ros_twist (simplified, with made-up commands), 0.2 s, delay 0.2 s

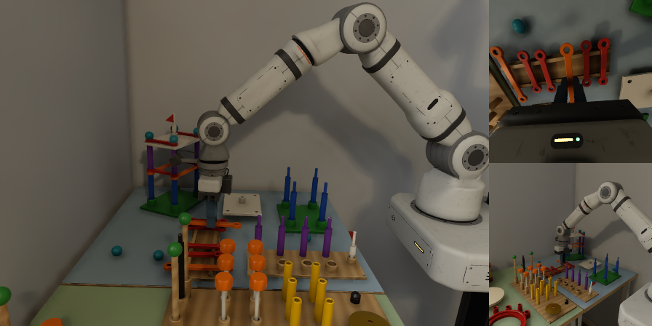R 657 83 51, 0 0 -100, -6 -100 0, 11. Camera 585 856 433, 0 -96 -29, -100 -1 4

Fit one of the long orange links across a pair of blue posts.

twist: {linear: {x: -0.147, y: -0.108, z: 0.096}, angular: {x: -0.04, y: 0.00, z: -1.15}}
gripper: {position: 0.000}
